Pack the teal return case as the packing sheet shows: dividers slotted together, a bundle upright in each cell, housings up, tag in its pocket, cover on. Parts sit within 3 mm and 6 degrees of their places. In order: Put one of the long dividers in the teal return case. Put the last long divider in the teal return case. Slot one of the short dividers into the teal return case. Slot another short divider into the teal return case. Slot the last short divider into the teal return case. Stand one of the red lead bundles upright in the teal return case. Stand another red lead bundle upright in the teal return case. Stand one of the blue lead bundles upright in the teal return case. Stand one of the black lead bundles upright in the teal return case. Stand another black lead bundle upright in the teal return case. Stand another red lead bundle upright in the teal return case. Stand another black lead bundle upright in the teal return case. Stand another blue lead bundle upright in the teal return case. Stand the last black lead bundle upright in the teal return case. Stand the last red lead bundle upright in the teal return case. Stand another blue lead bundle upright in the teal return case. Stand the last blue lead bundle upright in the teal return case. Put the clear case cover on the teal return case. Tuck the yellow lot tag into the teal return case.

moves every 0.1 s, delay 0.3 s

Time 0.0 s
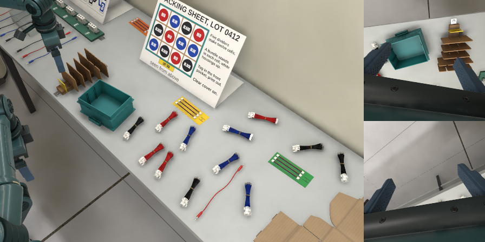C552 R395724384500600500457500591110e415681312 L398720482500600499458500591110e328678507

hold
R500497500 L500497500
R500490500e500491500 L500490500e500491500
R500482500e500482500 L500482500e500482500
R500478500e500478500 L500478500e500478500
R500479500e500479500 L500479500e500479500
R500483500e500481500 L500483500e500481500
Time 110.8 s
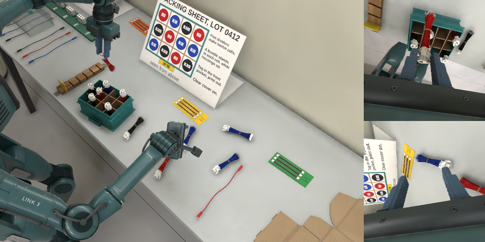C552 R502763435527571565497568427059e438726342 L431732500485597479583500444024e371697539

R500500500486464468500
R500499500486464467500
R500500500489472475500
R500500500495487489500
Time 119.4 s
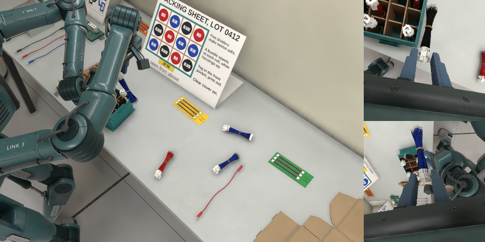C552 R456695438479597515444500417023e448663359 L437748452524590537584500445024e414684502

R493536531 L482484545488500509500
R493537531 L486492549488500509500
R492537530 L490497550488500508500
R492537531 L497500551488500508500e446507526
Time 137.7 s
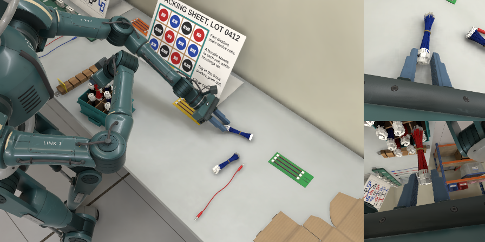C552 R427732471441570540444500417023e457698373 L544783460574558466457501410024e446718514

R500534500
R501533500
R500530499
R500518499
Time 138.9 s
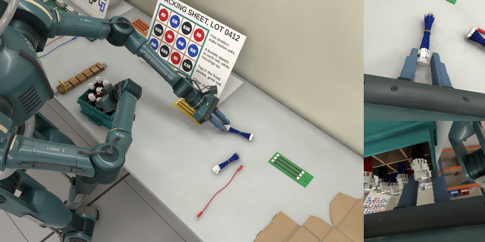C552 R427761471441570540444500417026e453712374 L544783460574558466457501410024e446718514

R500488500 L498488501499499502500
R502478499501500499500 L494476502497497505500
R508478496502499496500 L486471505495495510500e499477522
R515483492504497492531 L477473507493494513500e496475526
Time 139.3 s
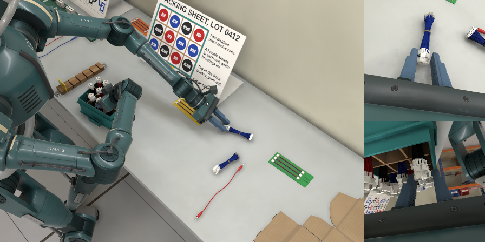C552 R427761471441570540444500417028e453711374 L544783460574558466457501410024e446717515

R525491486506496488500 L472477509492493514500e492478527
R531499482507495485500 L469480509493492515500e490481525
R533502481507494483500 L468481509493492515500e488484524
R534503480507494483500 L467481510493492515500
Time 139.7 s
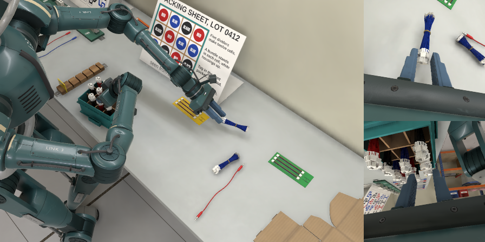C552 R429753470443572541445504417028e455706371 L539773462569564466463491407024e445708524

R534503480506494483500 L466483511494491515500
R534504481505493482500 L466484511495491515500
R534505481504493482500 L466484511495491515500
R534505480504494483500 L466485511495490515500
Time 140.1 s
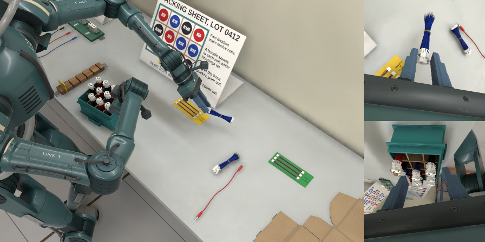C552 R443752462458578545455525414059e455703361 L525764466559574466479474406024e440701535

R534504480503493483500 L465485511496489515500
R534504480503493482500 L465486511497489515500
R534505480502493482500 L465486512497489515500
R534505480501493482500 L465486512497489515500
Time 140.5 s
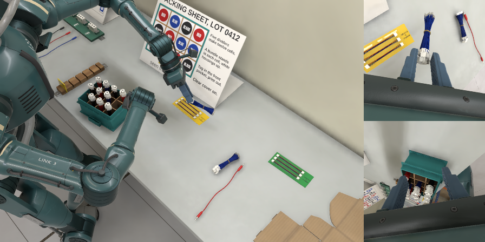C552 R460754453477584549476544413059e454701352 L508756471544583467502462407024e433696543

R534504480500493482500 L465486511498489514500
R534504480500493482500 L465486511499489514500e485490511
R534505479499493482500 L465487512499488515500e485490510
R534506479498493482500 L464487512499488515500e484491510
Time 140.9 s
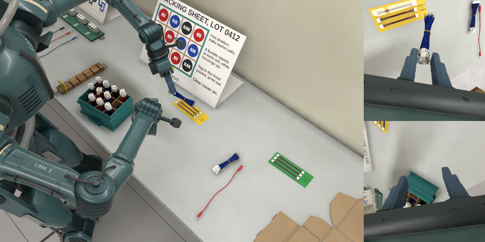C552 R475756444495586550498550414059e452700345 L493750476530590469526461412024e426692549

R533505480498493482500 L464487512500488514500e484493509
R534504480497494482500 L465487512501488514500e484493509
R534503480497494483500 L465487512502488514500
R534504479496494483500 L464488512502487514500
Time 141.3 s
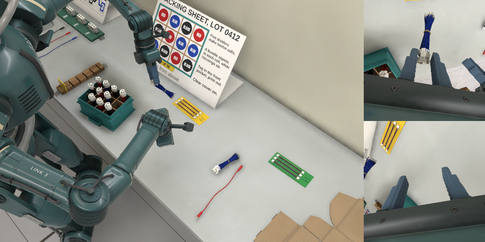C552 R489758436511586550519548414059e450699340 L479745480518594471546466418024e419688554

R533505479495494483500 L464487512502487513500
R533504479494494482500 L464487512503488513500
R533504479494494482500 L466488512504488513500
R534504479494494483500 L469489511504489512500
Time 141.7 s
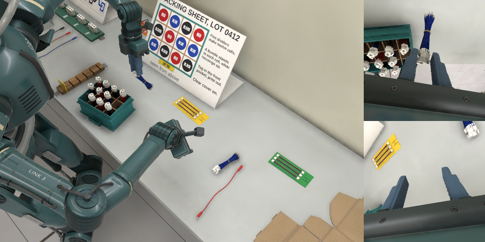C552 R506760426531582548541534416059e448699337 L461738486501597475568481430024e411685557

R533504480493495484500 L481493506502493507500
R529504482493496485500
R518503489495497491500 L500500500500500501500
hold
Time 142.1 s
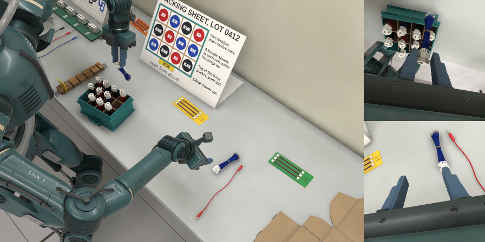C552 R519762419546576546555516418059e447701336 L447733490489597478581496441024e404684560

hold
R499499500
R500502500500501500478 L500499498499500501500
R502515505501501500500 L499495487494500504500
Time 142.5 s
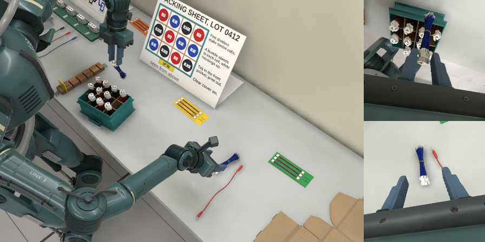C552 R529764413556571543561500421059e448702337 L444732491486597479583500444024e403684560

R503529511501500500500e504514516 L499491476489500508500
R502535510e503516517 L499491470486500510500
R502534505501500500500e500517514 L499495470486500510500
R500529501 L499504477488500509500
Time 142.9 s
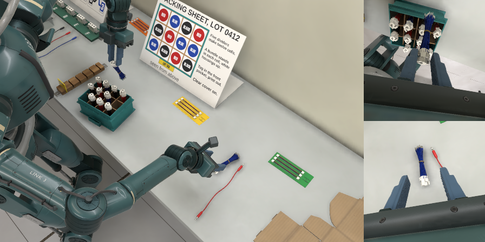C552 R529766413556571542560500420049e448703338 L444731489483595475583500444024e404684560

R499522500500500500476 L499514485491499507500
R500511500 L499524493494499503500e501505499
R500503500 L499530498
L500532500
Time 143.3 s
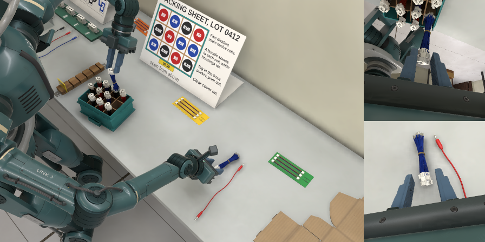C552 R530780416556570544560502420037e448711345 L443730477470585457583501444024e411686558

L500533500
L500533500
L500532500
L500531500
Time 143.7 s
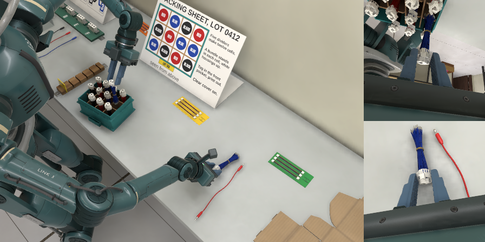C552 R530783416556570543560501420024e448712346 L443742475468582452583500444024e411689557

L500529500
L500517500500500500500
L501505500
hold
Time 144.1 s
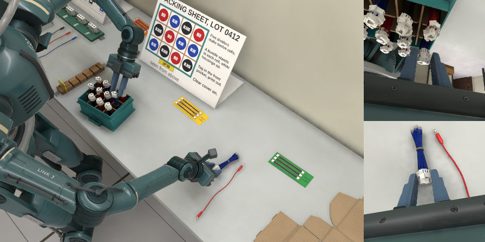C552 R530783416556570543560501420023e448712346 L443755475468582453583501444024e413694556

L500500500
hold
L500500499
L500500498
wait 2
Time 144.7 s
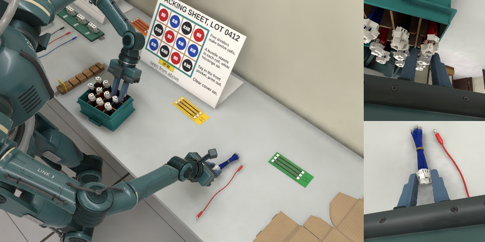C552 R530783416556571543560501420023e448712346 L443762475468582453583501444024e414695556

hold
L499500500500500500510
L499500500500500500505
hold
hold
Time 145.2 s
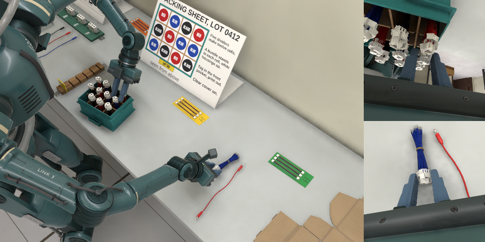C552 R530783416556571543560501420023e448712346 L443762474468582453583501444024e414695555

R500494500 L500494500
R500482500 L500484500
R497470497 L501475501501500499500e498489502
R491465493 L502470504504500498500e497487503
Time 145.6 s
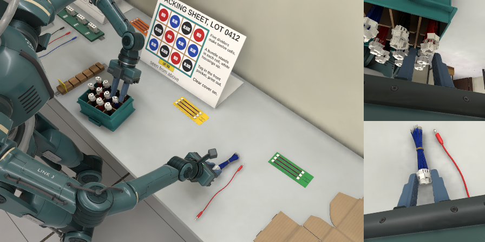C552 R530783416556571543560501420023e448712346 L443762474468582453583501444029e414695555

R485466487 L504468512506500496500e493487504
R479468482 L507466522509500494500e488484507
R474471478 L511468533511501492500
R471474476 L514472541512501492500
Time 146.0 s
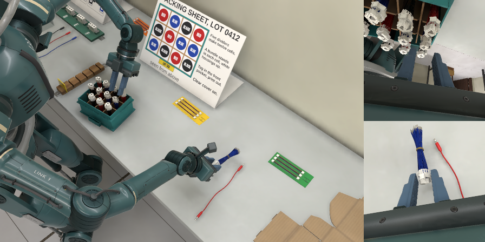C552 R528772415556571543560501420023e448706340 L443752475469584455583501444029e413691557

R470479475 L515478544511500492500
R472483477 L514483543510500493500
R480489483 L510489532508500495500
R491496493 L505495514
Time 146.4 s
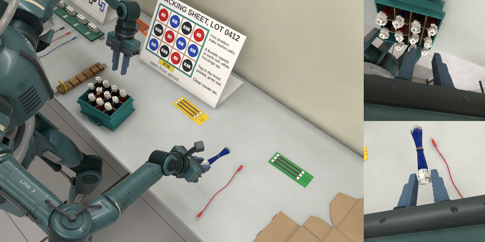C552 R519760407556570543560501420023e440700324 L447739486477591466583500444029e406685559

L502499503
hold
hold
B495499500
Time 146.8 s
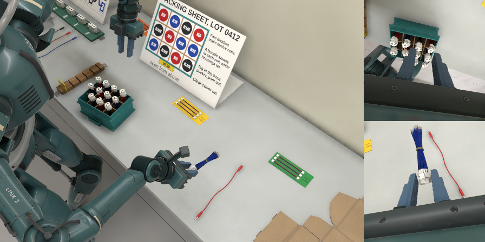C552 R509754398556570543560501420023e433697315 L452732502486597478583500444029e401684561

B483498500
B468497501
R498498499501500499500 B459496501
R498498500 B459496501
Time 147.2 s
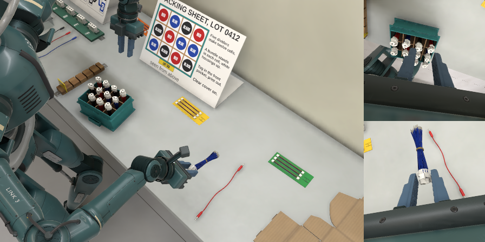C552 R509754398556571543560501420023e432697315 L452732502486597478583500444029e400684561

Re501496500 B469498500
B486499500
hold
hold
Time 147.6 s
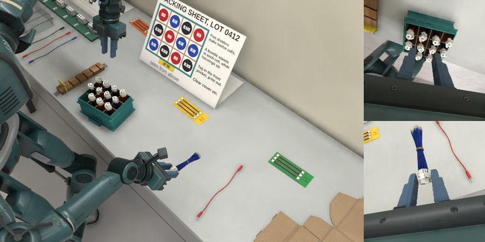C552 R492754397556570544561501420023e416697314 L435732501486597478583500444029e384684559

hold
hold
hold
hold
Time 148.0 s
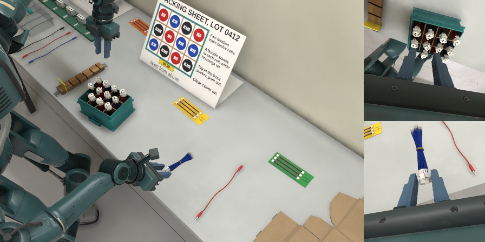C552 R489754396556570544561502420023e413696314 L432732500486597479583500444029e381684559

L490507493494500504500
L479515486487500509500
L476519484484500511500
L479521485484500511500
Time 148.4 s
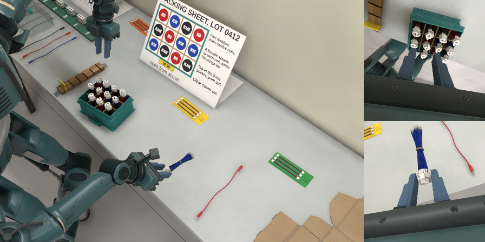C552 R489754397556570544561501420023e413696314 L432732500486597478583500444029e381684559

L482524487484500511500
L486525489485500510500
L491525493487500509500
L495525496489500508500
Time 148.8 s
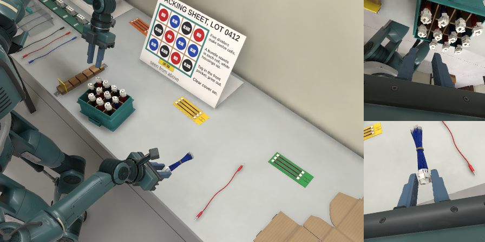C552 R489754397556570544561501420023e413696314 L422740494472587458583500444029e377686560

L498523498
L499520499498500501500
L499519500
L500518501
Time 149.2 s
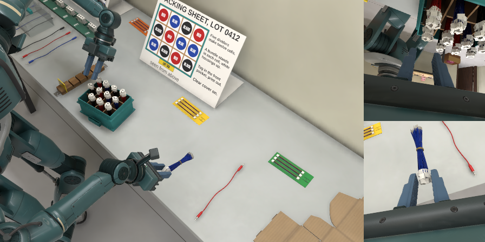C552 R489754397556570544561501420023e413696314 L418750491462573444583500444029e378690560

L501511500
hold
hold
hold
